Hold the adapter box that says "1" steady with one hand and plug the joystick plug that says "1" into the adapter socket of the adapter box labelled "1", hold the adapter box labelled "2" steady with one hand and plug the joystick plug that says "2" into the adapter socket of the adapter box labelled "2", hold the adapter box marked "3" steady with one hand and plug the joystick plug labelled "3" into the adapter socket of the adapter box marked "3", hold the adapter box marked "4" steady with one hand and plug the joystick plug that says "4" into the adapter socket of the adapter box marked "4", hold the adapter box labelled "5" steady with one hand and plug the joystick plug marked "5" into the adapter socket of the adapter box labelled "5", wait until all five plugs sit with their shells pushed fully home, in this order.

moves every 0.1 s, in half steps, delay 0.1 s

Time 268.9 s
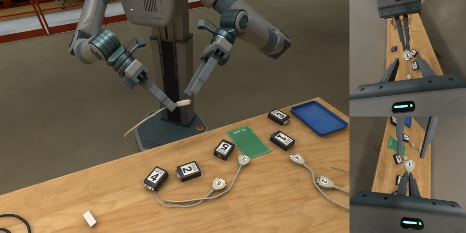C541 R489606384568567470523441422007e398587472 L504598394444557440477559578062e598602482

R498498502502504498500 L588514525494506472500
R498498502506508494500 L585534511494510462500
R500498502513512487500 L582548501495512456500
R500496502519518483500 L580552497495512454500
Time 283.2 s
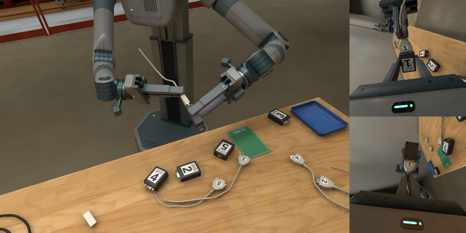C541 R498600397598498479512587548007e406615491 L502609377418535455513588546049e596605481

hold
hold
hold
hold
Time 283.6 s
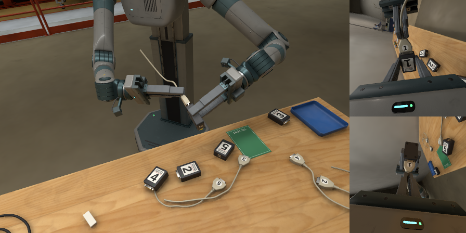C541 R498600396598498479512587548007e406615491 L502610377418535455513588546049e596605482

hold
R505504490 L487490521
R504502492498506502500 L489492517
R502502496 L491494513500506502500
R500500500496506500500 L492496508500504502500
R500500502 L496498506500502500500
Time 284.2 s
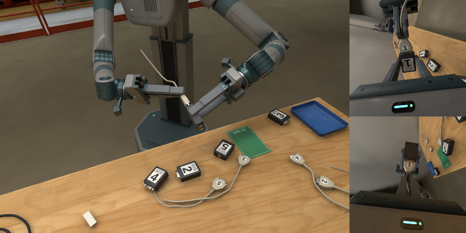C541 R498600397598498478512587547007e406616491 L502609377418535455513588546049e596605481

R500498504498504500529 L498498504
hold
hold
hold
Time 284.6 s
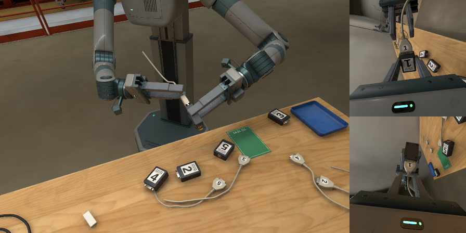C541 R498600397597498476513588546036e406617492 L502610377417535456513588546049e596605481

R496496504 L498496502500498500500
R490496507
R481498509
R463498514
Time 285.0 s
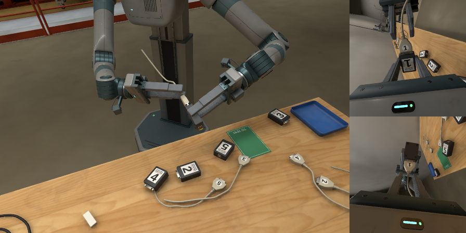C541 R497600397597498476513588546036e405617492 L502610377418535455513588546049e596605481

R441498519
R416496529 L500498504
R396496540 L502498502502500500500
R383496549498500500500 L508500500508498498500
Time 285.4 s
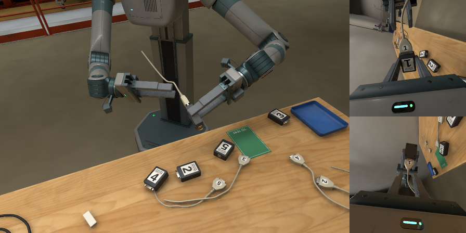C541 R487600400597498476513588546036e399619495 L502610377418535455513588546049e596605481

R377496555e421526553 L514502495516496497500
R383496557 L525506490526492494500
R397496552 L533510488534490494500
R422496541 L541512484540486492500
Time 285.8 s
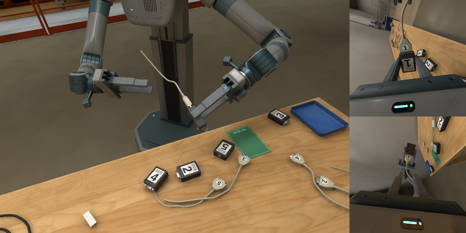C541 R468600408597498475513588545036e385624503 L505611376420541457513583555049e597602479

R448498529 L545512483542484492500
R471498518 L547512481543482489500
L549514481543482489500
L549512481543480487500
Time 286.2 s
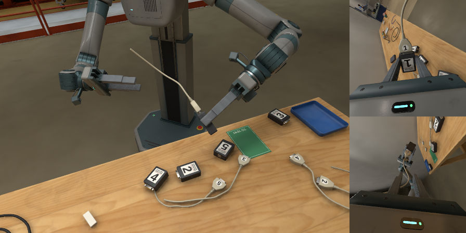C541 R459600412597498476513588545036e378625509 L512613373426555462511566574049e602591474

L549512483541478488500
L549512483539478488500
L549512483539476488500
L549510483539476486500
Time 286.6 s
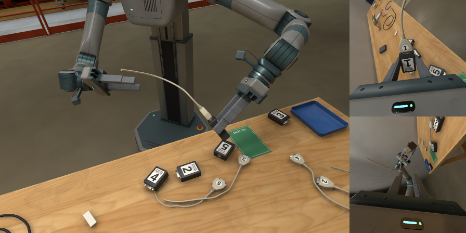C541 R459600412597498476513588545036e378625509 L520616369434568468505546589049e604580467

L549510483537474484500
L549512483537472484500
L551512483535470484500
L551510483535470484500
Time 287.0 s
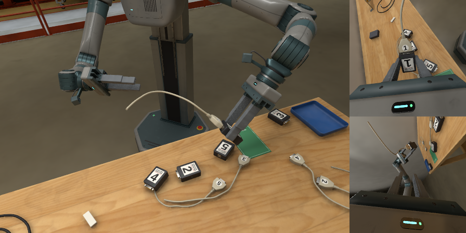C541 R459600412597498476513588545036e378625509 L528619366444579476493525597049e603572460

L549510483533470482500
L549510483531470482500
L549510485531468480500
L549510485529468480500
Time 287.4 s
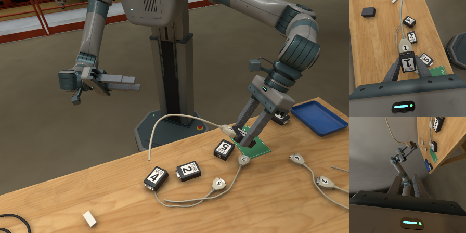C541 R459600412597498476513588545036e378625509 L537621363456588483478507597049e599571454

L549508483529466478500
L549508483527466478500
L549508483527466476500
L551508483525466477500
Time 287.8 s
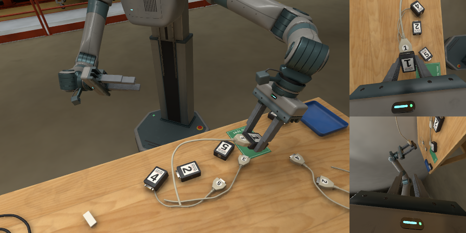C541 R459600412597498476513588545036e378625509 L546623360469595492459495591049e593572447

L551508483523466475500
L549510483521464475500
L547516485520464473500
L545528487518464473500
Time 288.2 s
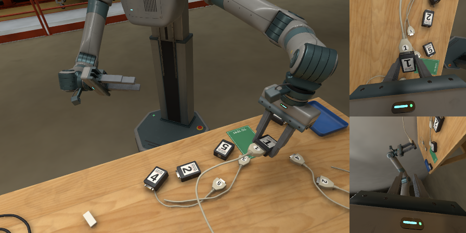C541 R459600412597498476513588545036e378625509 L554625356483598500441489580049e586572440

L543542487516464471500
L539560490514464471500
L536574492514466471500
L530584492510470473500
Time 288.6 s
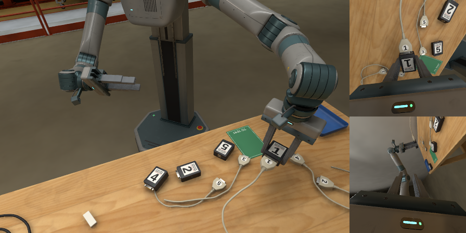C541 R459600412597498476513588545036e378625509 L561633354497600509424492565049e577572433

L524590495509476477500
L516592497505484484500
L508588502501490490500
L504574502
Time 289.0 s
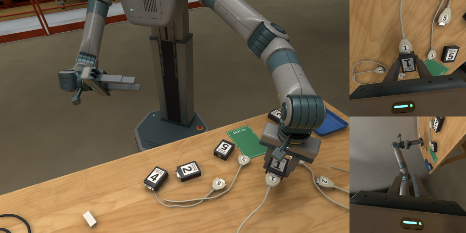C541 R459600412597498476513588545036e378625509 L565648353507599515416498553049e568576428

L500556504
L500534504
L498518504
hold
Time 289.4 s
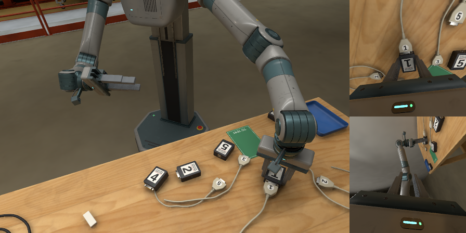C541 R459600412597498476513588545036e378625509 L566658353508599515415499552049e564580428

L498500502500500500514
L498498504500500500510
hold
hold
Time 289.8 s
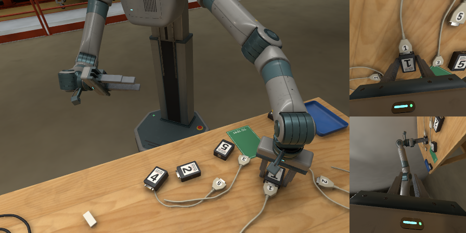C541 R459600412597498476513588545036e378625509 L566658353509599515415499552059e563580427

hold
hold
L500486502
L500472502
L498450500500502500500
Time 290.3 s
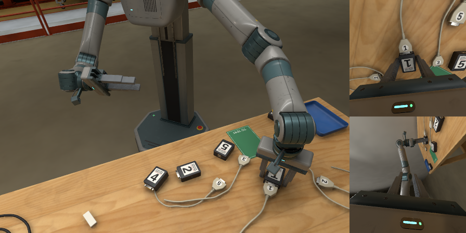C541 R459600412597498476513588545036e378625509 L566658353508599515415499553059e564580428

L500436498498506498493e508482498
L504432500496514496500e516484501
L510442499494522494500e520490507
L516460501494530492500e525492513
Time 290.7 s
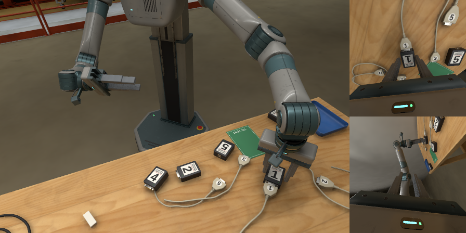C541 R459600412597498476513588545036e378625509 L566650352510599513417501555052e566577428

L522478503493538490500
L526490502493542488500
L526496502493544486500
L526496502493544486500
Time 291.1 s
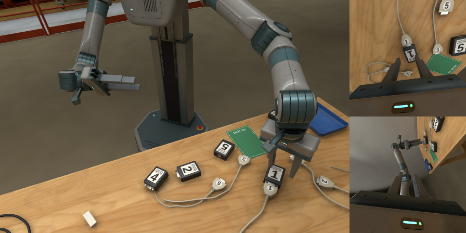C541 R459600412597498476513588545036e378625509 L569645352517598507429507570052e572576431

L526496504493544484500
L528496504495542484500
L526496502495542482500
L526496502497542482500
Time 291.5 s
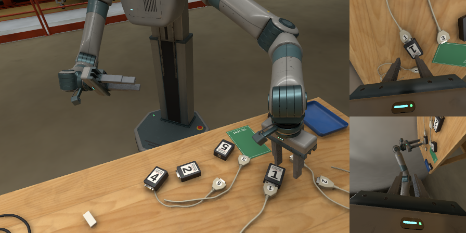C541 R459600412597498476513588545036e378625509 L574645352526596498450516585052e579575436

L526496502497542480500
L526494502499542480500
L526496502499542480500
L526494502501542478500
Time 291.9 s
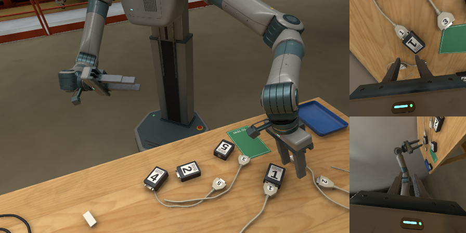C541 R459600412597498476513588545036e378625509 L578645352535593489474521594052e584574439

L526494502501542478500
L526494504503540476500
L526496502503540476500
L526498502504538474500
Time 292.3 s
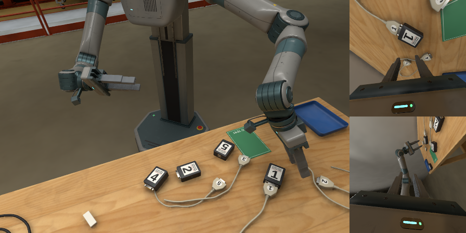C541 R459600412597498476513588545036e378625509 L583644352543588480501522598052e588572442

L526500502504538474500
L526500504504536472500
L526502502504536472500
L524502503506536470500
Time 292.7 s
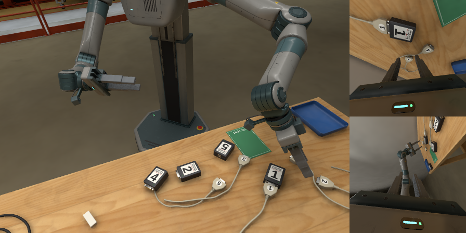C541 R459600412597498476513588545036e378625509 L587644352551581472525517595052e591570445

L524504503506536470500
L522504503506532472500
L520502503507528476500
L516500503505520482500
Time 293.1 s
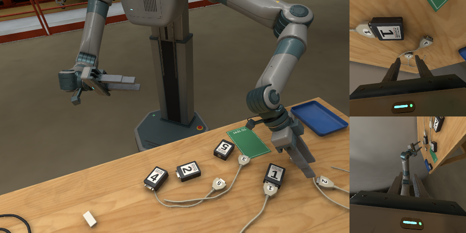C541 R459600412597498476513588545036e378625509 L592646352558573464546508588052e593569447

L510500503503514486500
hold
hold
L500496502
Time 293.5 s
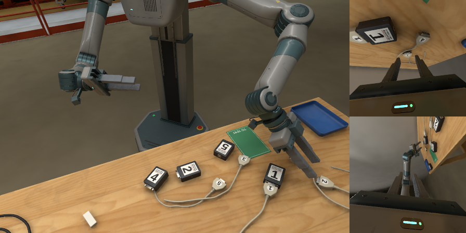C541 R459600412597498476513588545036e378625509 L594646352560569460555501584052e594569447

hold
hold
L506500500
L514504495
L527512486
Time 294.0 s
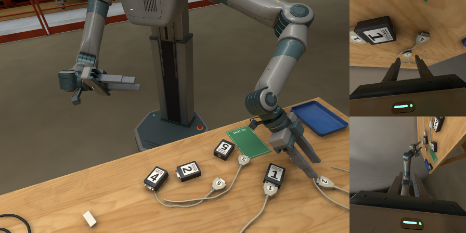C541 R459600412597498476513588545036e378625509 L595646351561568460555500584052e594569447

L537520480
L543530475
L541534478500502500500
L529532484
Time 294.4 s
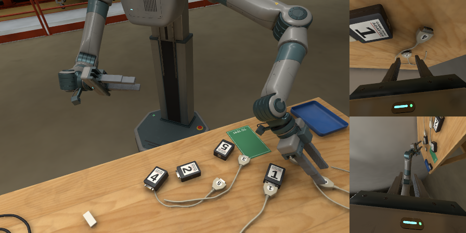C541 R459600412597498476513588545036e378625509 L600650348561569460555500584052e593571447

L516528491
L504520498
L500512500
L498504502
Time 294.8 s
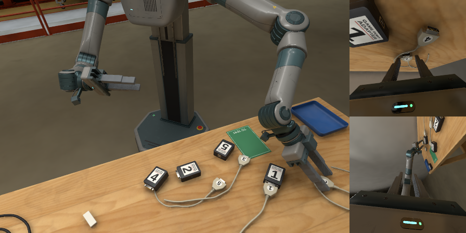C541 R459600412597498476513588545036e378625509 L603655346560569460556500583052e591574446

hold
hold
L498500502500500500460
L498500502500500500460
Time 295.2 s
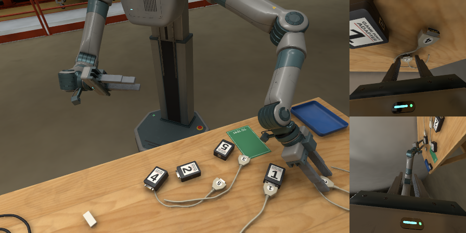C541 R459600412597498476513588545036e378625509 L603656346560569459556500583051e591574446

L500498502500500500462
hold
R500498502500500500494
R498498500 L500492502
R496500494502502498500 L498482502
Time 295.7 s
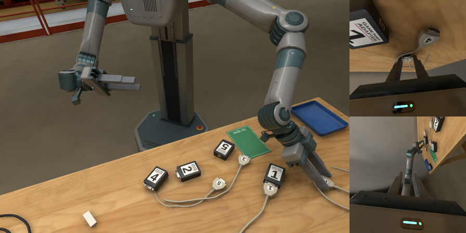C541 R459600412597498476513588546030e378625509 L603656346560569459556500583038e591574446

R493504488502504498500 L496464502500500502500
R489508481504506498500 L490446503500502504500
R486510475504508498500 L478428505503506512500
R482512469506508496500 L464418506503510520500
